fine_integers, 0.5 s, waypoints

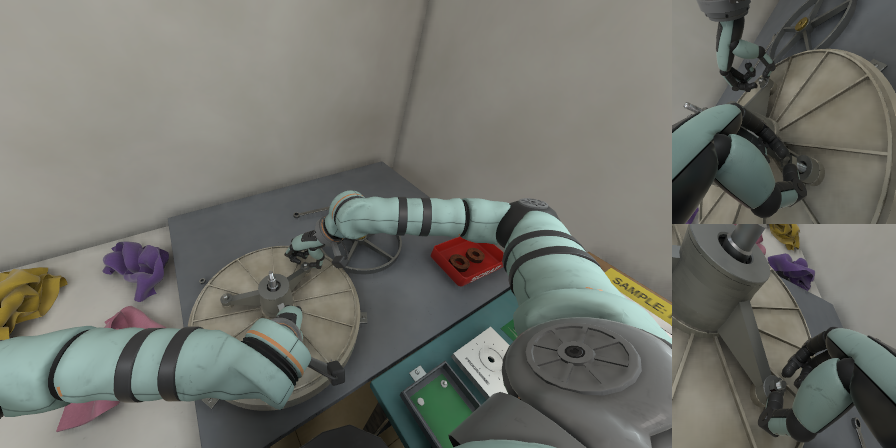R 477 -191 68, 0 0 -100, 72 70 0, 11, tips 15 23 91, 15 56 91, 6 37 62. L 320 -97 80, 0 0 -100, -90 43 0, 3, tips 15 -27 90, 15 -49 92, 6 -38 53. Base. Head -30 38. Camera 115 -44 562, 62 -39 -68, -49 -87 4
47721,-19070,6791,12176,28926,21,1060,1466,2310,9060,1465,5573,9149,551,3688,6197,31967,-9739,8040,-16801,26523,-10,328,1476,-2717,9025,1522,-4855,9180,555,-3754,5322,0,0,0,-5170,6658

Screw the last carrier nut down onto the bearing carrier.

47735,-19066,6777,12197,28926,46,1102,1473,2315,9069,1522,5581,9155,552,3696,6190,31878,-9769,7347,-16802,26529,-3,0,1574,-3596,8614,1676,-4039,8692,556,-3709,5347,1,8,0,-5188,6652
